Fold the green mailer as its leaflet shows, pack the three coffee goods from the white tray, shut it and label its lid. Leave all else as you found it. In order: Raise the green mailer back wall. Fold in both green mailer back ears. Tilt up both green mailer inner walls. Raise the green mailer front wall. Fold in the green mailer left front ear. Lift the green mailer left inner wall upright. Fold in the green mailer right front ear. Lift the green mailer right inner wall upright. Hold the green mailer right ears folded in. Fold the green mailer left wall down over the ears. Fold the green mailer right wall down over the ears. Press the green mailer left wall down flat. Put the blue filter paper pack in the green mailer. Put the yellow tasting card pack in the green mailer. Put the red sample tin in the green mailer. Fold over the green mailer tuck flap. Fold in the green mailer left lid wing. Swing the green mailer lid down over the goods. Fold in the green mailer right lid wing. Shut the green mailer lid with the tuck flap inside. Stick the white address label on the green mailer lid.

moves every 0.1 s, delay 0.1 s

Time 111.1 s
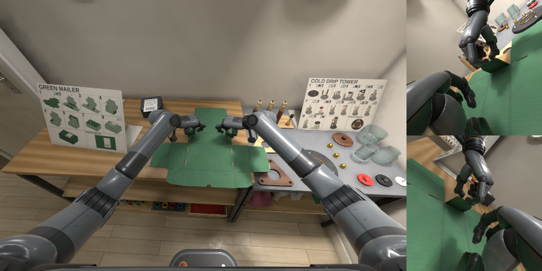C548 R526645383478594525413469539000t518534603i525559603m506544571r487540563e590602280 L493646383524594525414532461000t518465603i525441603m506456571r487460563e428609282 E500549

R491517500514491508500t501504501i500497502m500500497r500500497 L509517499513514492500t500494500i499505501m500500497r500500497
R495518499512491507500t500505499i499495500m500500497r500500497 L506518499512514493500t500493499i499507500m500500497r500500497
R497516500509492506500t500507498i499493498m500500497r500501498 L504515499509512494500t501491497i499510497m500500497r500499498
R498514499507493505500t498492504i500505504m500500506r500500506 L503513498506510495500t499509504i501494505m500500506r500500506
R499511499504495504500t498489506m500500506r500499506 L501510499504508497500r500500507
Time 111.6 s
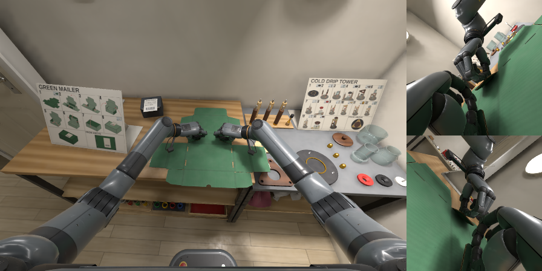C548 R522652383463585538414454519000t519541603i525554604m506544567r487541560e586606278 L496653383541585535413547487000t518459603i525447604m506456567r487459559e430609282 E500549

R499508499502496503500m500501506r500500506 L500507499502506498500t499510505
Rt499493503m500500503r500500502 L500504500500504499500t499506503
Rt500493502 Lm500500501r500500501
R501505501m500500501 Lt500504501
Lt500504501
